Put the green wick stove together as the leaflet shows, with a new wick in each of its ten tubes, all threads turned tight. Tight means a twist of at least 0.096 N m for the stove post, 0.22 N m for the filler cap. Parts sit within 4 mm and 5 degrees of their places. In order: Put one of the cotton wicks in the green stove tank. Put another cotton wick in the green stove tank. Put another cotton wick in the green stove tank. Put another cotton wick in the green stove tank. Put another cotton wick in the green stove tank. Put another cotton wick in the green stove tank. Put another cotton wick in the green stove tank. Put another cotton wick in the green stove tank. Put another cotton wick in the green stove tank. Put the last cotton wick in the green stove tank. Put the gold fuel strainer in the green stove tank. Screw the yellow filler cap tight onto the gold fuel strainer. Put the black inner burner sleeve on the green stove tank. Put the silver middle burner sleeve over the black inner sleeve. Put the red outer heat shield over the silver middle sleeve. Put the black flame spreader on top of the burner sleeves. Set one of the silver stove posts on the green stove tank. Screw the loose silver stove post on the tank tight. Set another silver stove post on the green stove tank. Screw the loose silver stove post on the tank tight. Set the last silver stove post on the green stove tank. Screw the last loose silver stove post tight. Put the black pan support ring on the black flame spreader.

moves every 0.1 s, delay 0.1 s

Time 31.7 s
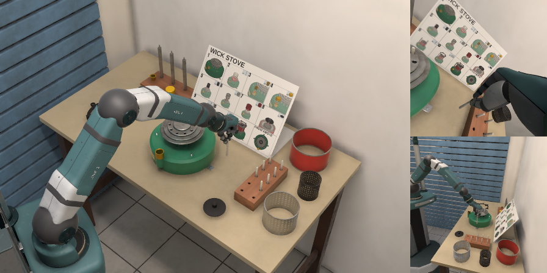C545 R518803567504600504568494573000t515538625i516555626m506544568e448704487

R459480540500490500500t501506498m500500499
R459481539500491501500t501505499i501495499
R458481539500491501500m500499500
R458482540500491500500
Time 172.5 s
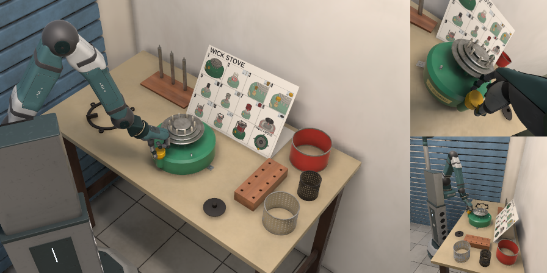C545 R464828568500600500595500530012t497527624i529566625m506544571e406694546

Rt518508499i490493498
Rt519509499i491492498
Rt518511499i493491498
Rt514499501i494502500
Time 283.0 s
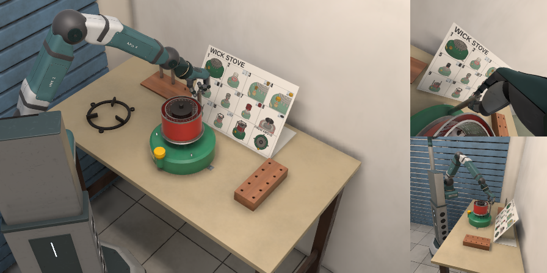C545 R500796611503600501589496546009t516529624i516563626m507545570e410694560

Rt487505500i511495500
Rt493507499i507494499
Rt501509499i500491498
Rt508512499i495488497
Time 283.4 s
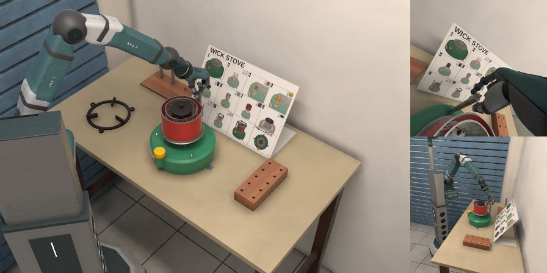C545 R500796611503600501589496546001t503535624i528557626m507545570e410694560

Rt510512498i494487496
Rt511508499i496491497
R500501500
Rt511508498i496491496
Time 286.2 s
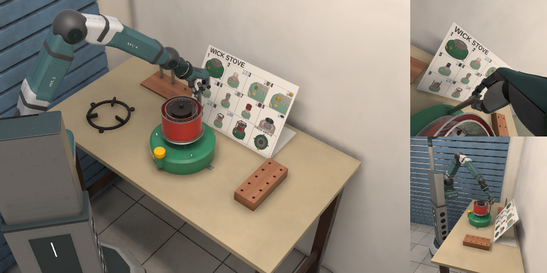C545 R500796611503600501589496546001t510534624i520558626m507545570e410694560

Rt509514495
Rt505499500i498501500
Rt504496500i498503500
Rt502495500i498504500
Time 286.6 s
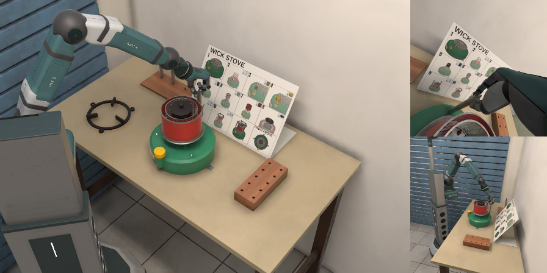C545 R500796611503600501589496546004t515533625i517560626m507545570e410694560

Rt498497500i501503500
Rt492499500i506501500
Rt488503500i511497500
Rt488506500i511495500
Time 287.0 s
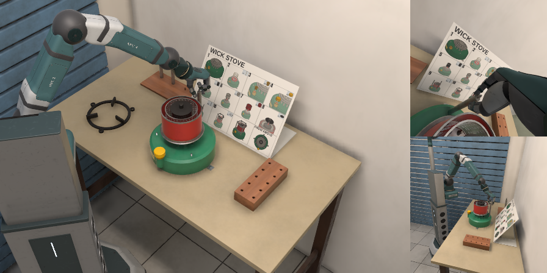C545 R500796611503600501589496546009t512529625i519563626m507545570e410694560

Rt494508499i506493499
Rt503510499i499491498
Rt509512498i494487496
Rt510512498i494488496
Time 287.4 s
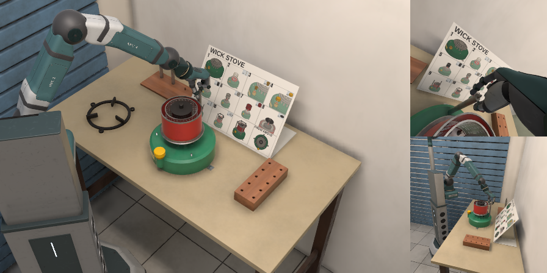C545 R500796611503600501589496546000t505538624i526554625m507545570e410694560

Rt511507499i496492497
Rt511508498i496492497
hold
Rt511510497i496491496
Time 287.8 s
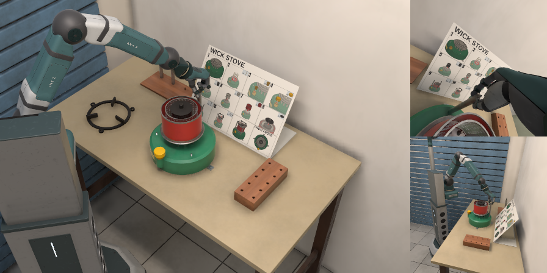C545 R500796611503600501589496546000t508536625i523556626m507545570e410694560

Rt510511496i496490495
Rt510512495i496489495
Rt510513495
hold
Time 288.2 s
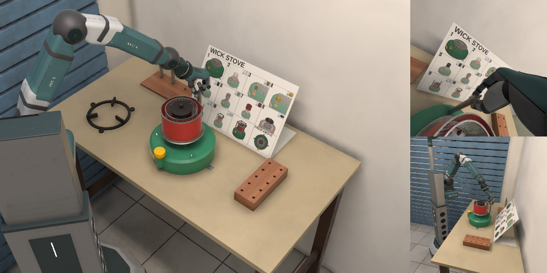C545 R500796611503600501589496546002t512534624i518558626m507545570e410694560

Ri501487496
Rt503498500i499502500
Rt502495500i499505500
Rt500496500
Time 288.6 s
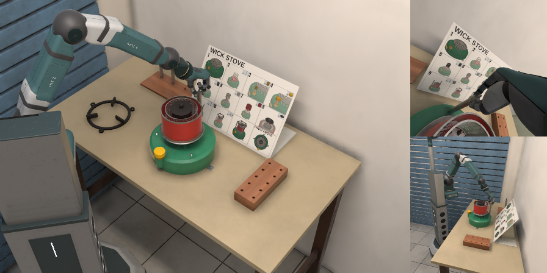C545 R500796611503600501589496546006t516531624i516561626m507545570e410694560

Rt495498500i505502500
Rt489502500i509498500
Rt488505500i512495500
Rt491506500i508494500
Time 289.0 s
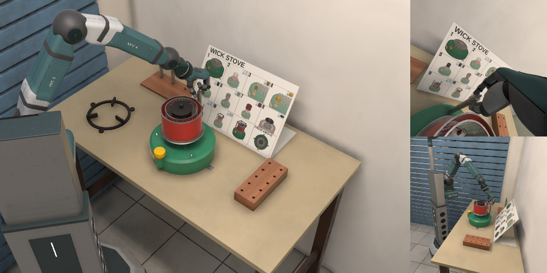C545 R500796611503600501589496546008t509530625i522562626m507545570e410694560

Rt499508499i502492499
Rt507511498i496489497
Rt510513498i494487496
Rt511508499i495491497
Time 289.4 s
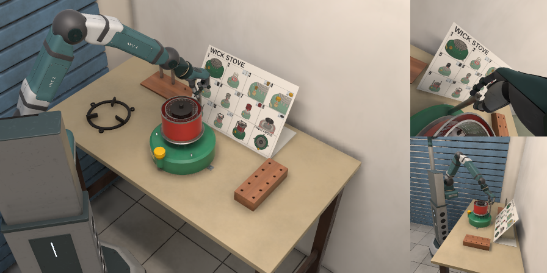C545 R500796611503600501589496546000t506538624i526554625m507545570e410694560

Ri496492497
hold
Rt510508498i497491496
Ri496491496
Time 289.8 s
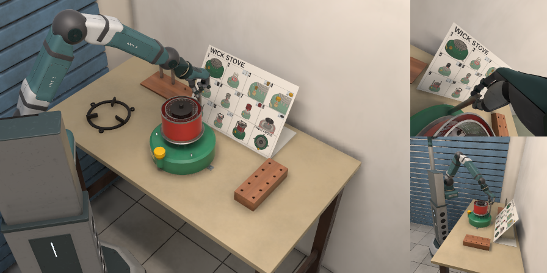C545 R500796611503600501589496546000t508536625i524555626m507545570e410694560

Rt510509497
hold
Rt509511497i497490496
hold
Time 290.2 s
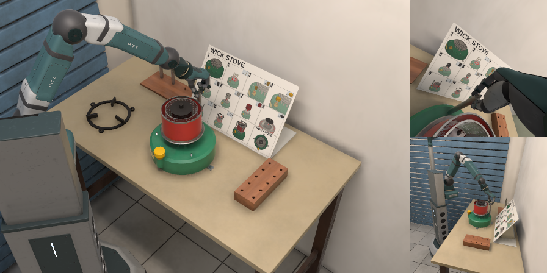C545 R500796611503600501589496546001t510535625i522557626m507545570e410694560

Rt500499499i500501499
Rt498497499i502503499
Rt497496499i503503499
Rt496498500i503502500
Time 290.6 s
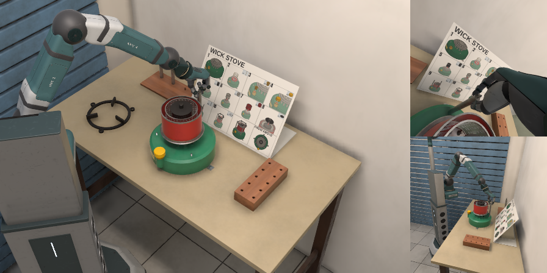C545 R500796611503600501589496546005t510532624i521560625m507545570e410694560

Rt495501500i504499500
Rt494503500i505497500
Rt496504500i505496500
Rt500506500i501495500
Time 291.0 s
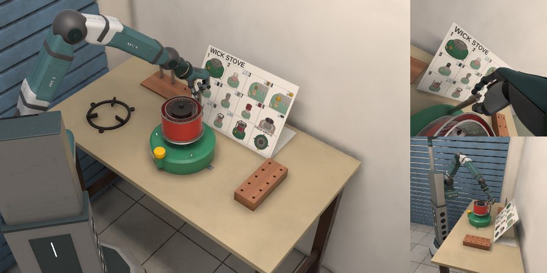C545 R500796611503600501589496546004t504533624i527559625m507545570e410694560

Rt506509499i497491498
Rt510512498i494487496
Rt511508499i495491497
hold
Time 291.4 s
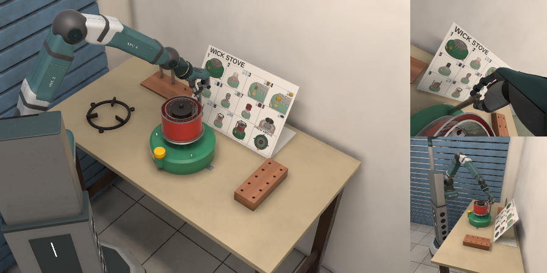C545 R500796611503600501589496546000t506538624i525554625m507545570e410694560

hold
hold
hold
hold
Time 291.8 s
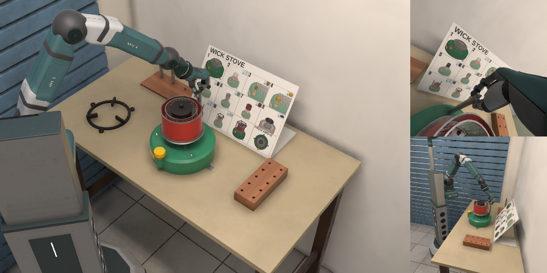C545 R500796611503600501589496546000t506537624i525555626m507545570e410694560

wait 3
Rt507511497i497489496
Rt504507499i499494498
Rt498500499i502500499
Rt496497500i503503500
Rt499496500i501504500
Rt503494500i496506500
Rt509494500i492506500
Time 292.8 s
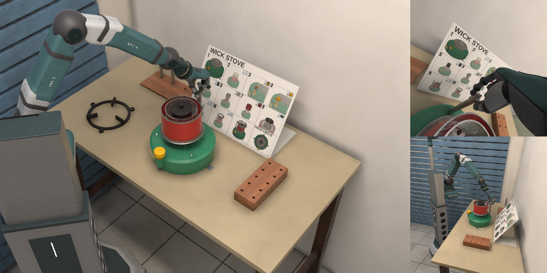C545 R500796611503600501589496546002t504534624i527558626m507545570e410694560

Rt510495500i490504500
Rt499501500i501500500
Rt502500500i497501500m499499503
Rt503500500i497501500m499499504
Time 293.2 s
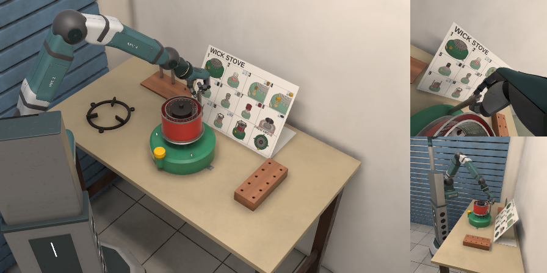C545 R500796611503600501589496546008t511530624i520562626m507545570e410694560

Rt505504500i494500500
Rt503506500i498496500m500500502
Rt501505500i500495500
Rt501500500i501494500
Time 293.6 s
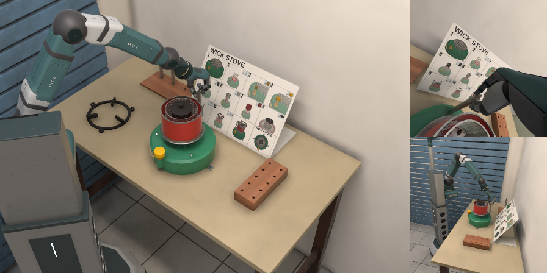C545 R500796611503600501589496546004t515533625i516562626m506544574e410694560

Rt500503499i500497499
Rt501509497i501492497m500500498
Rt502516495i502487495m500500497
Rt502518494i502485494
R500500500m500500497
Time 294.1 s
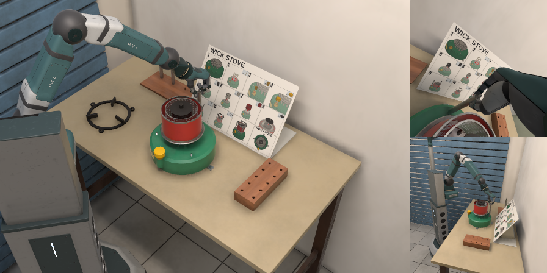C545 R500796611503600501589496546002t515534624i516559625m506544572e410694560

Rt502516495m500500497
Rm500500497
Rm500500497
hold
Rm500500497
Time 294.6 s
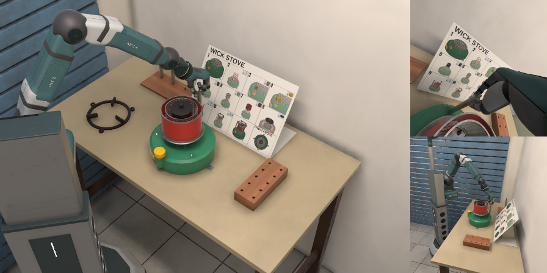C545 R500796611503600501589496546002t515534624i516559625m506544566e410694560

hold
Rm500500497
hold
Rm500500497
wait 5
Rt501513496i502488496m500500501
Rt500499500i500501500m500500502
Rt499495500i500505500m500500503
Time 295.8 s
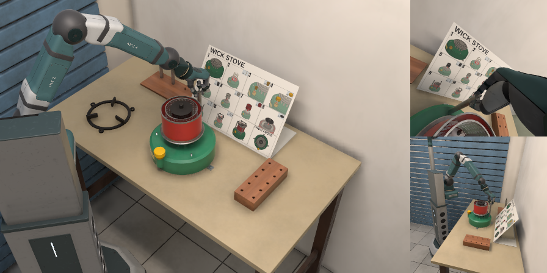C545 R500796611503600501589496546003t515534624i516560625m507544563e410694560

Rt496496500i504504500
Rt491500500i508500500m500500502
Rt489504500i511496500m500500502
Rt490506500i509494500
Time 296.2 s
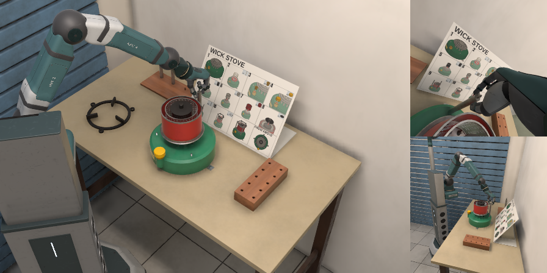C545 R500796611503600501589496546005t505532625i525561625m507544567e410694560

Rt498508500i503492499m500500502
Rt507512499i496488497
Rt513515497i493485495
Rt514510498i494489496
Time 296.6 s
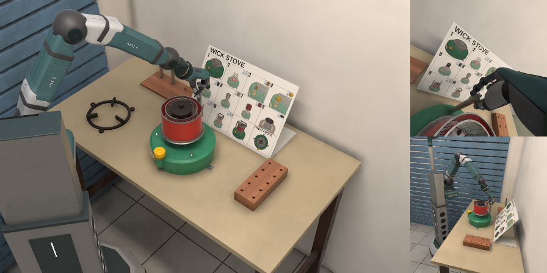C545 R500796611503600501589496546000t505539625i525555625m507544568e410694560

Rt514509498i496490496m500500501
Rt514510497
Rt513512496i497489495
Rt513514495i496487494
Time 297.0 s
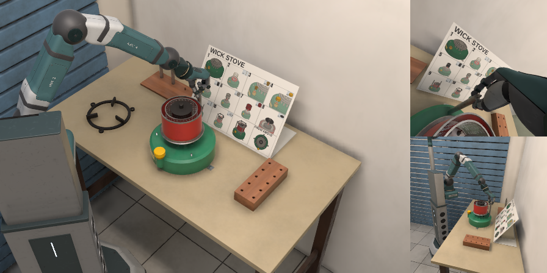C545 R500796611503600501589496546000t509536625i523556626m506544569e410694560

hold
Rt510516494
Rt510518494i499485494
Rt509518493
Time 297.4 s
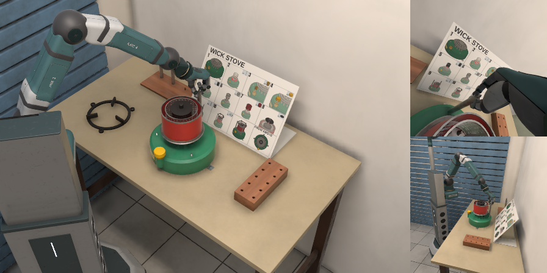C545 R500796611503600501589496546001t512534625i519558626m506544569e410694560

Rt503500500i497501500
Rt502497500i498504500
Rt502496499i499505499
Rt499497499i501503499
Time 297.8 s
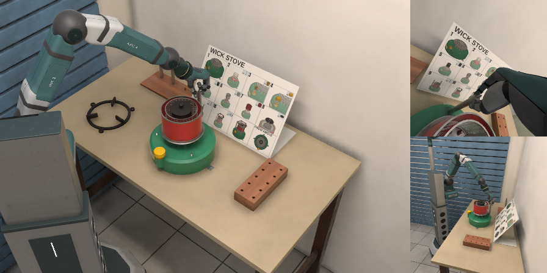C545 R500796611503600501589496546006t515531625i516562625m507544569e410694560

Rt493499500i506501500
Rt488503500i510497500
Rt488506500i511495500
Rt494508500i506493500
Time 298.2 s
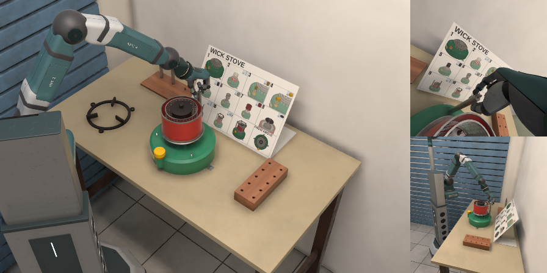C545 R500796611503600501589496546003t503534624i527560625m507544569e410694560

Rt503511499i499490498
Rt511514498i494485496
Rt513515497i493485495
Rt514509498i495490496
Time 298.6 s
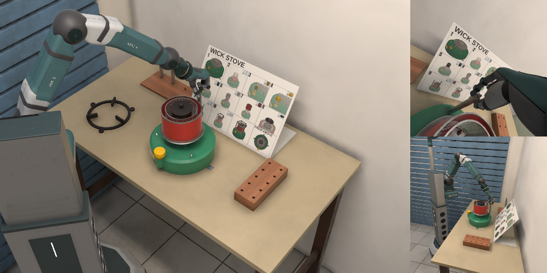C545 R500796611503600501589496546000t505539624i525554625m507544569e410694560

hold
Rt514511497i497489495
Rt513513495i497488494
Rt512514495i496487494
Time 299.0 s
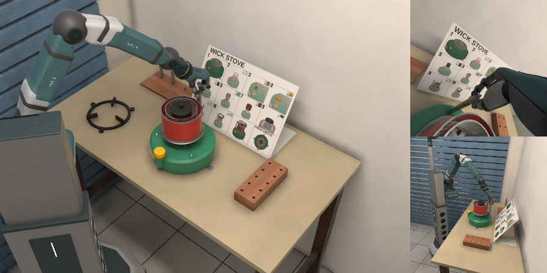C545 R500796611503600501589496546000t509536625i522557626m507544569e410694560

Rt511516494
Rt510517494i497485494
Rt509518493
Ri501484494
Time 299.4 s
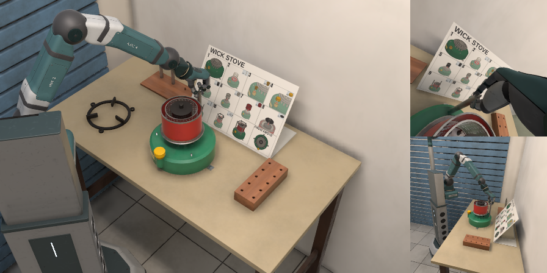C545 R500796611503600501589496546002t514534625i516559625m507544569e410694560

Rt502498499i500502500
Rt501496500i499505500
Rt500496500i500505500
Rt495498500i504503500
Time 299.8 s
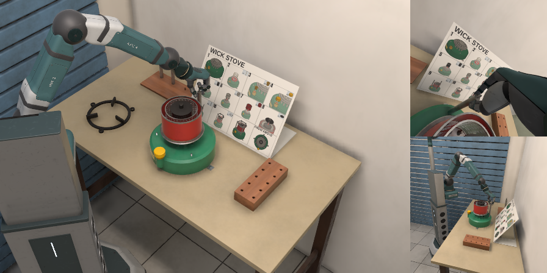C545 R500796611503600501589496546007t515531625i515562625m507544569e410694560

Rt490501500i509499500
Rt488505500i512495500
Rt491507500i508493500
Rt499509499i502491498
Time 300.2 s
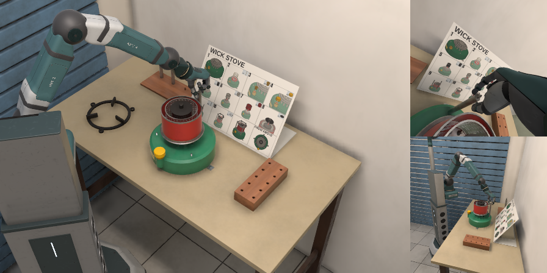C545 R500796611503600501589496546003t503534625i527559626m507544569e410694560

Rt508513498i495487496
Rt513515497i494485494
Rt514509499i495490497
Rt514509498i496490496
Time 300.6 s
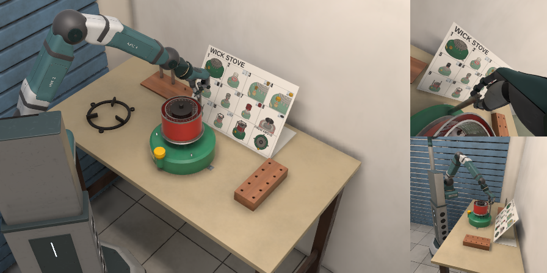C545 R500796611503600501589496546000t506538625i525555625m507544569e410694560

Rt513510497i495489495
Rt512512496
Rt512514495i496487494
hold
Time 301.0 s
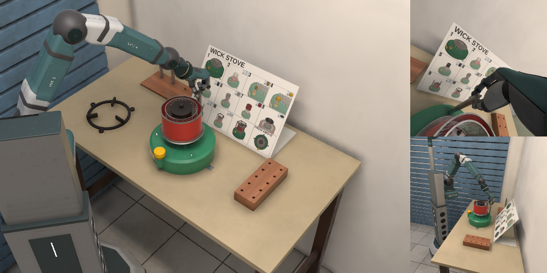C545 R500796611503600501589496546000t508536624i521556625m507544569e410694560

Rt512516494i497486494
hold
hold
Rt508499500i497503500
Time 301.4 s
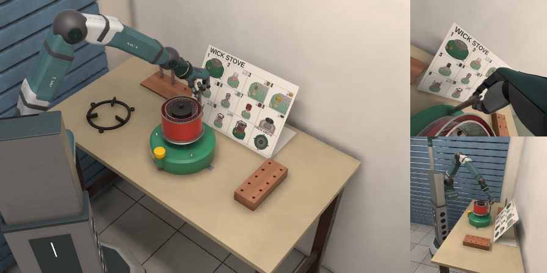C545 R500796611503600501588496546001t508535624i518557625m507544569e410694560

Rt508496500i497506500
Rt508495500i498506500
Rt500497500i502503500
Rt492500500i507500500
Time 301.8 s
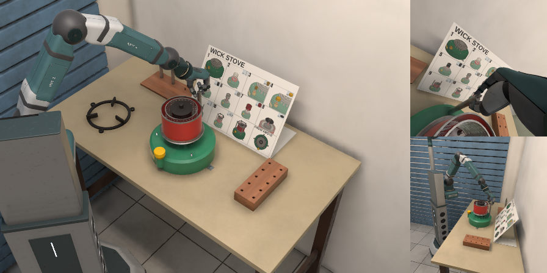C545 R500796611503600501589496546008t515530624i516563625m507544569e410694560

Rt488504500i511497500
Rt489507500i510494500
Rt496508500i505493499
Rt505511499i498489497
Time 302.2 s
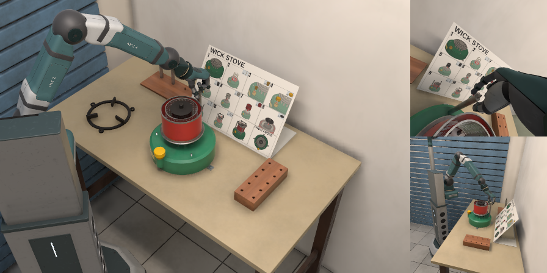C545 R500796611503600501589496546001t502535625i527558625m507544569e410694560

Rt512515497i494485495
Rt514510498i494489496
hold
Rt513509498
